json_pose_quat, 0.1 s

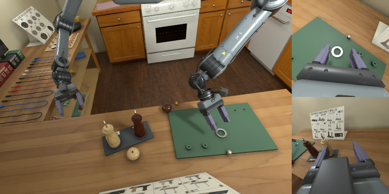R 580 -170 186, 70 69 -18, 70 -71 0, 78. L 443 456 80, 49 54 -68, 75 -67 0, 63. Base. Camera 898 328 686, -64 -28 -71, -29 95 -11
{"right": {"position": [0.580, -0.170, 0.186], "rotation": [0.244, -0.709, -0.291, -0.594], "gripper": 0.078}, "left": {"position": [0.443, 0.456, 0.080], "rotation": [0.162, -0.838, -0.375, -0.362], "gripper": 0.063}, "base": [0.000, 0.000, 0.000]}

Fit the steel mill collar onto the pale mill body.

{"right": {"position": [0.580, -0.171, 0.187], "rotation": [0.243, -0.709, -0.292, -0.594]}, "left": {"position": [0.449, 0.472, 0.068], "rotation": [0.162, -0.836, -0.390, -0.349]}}
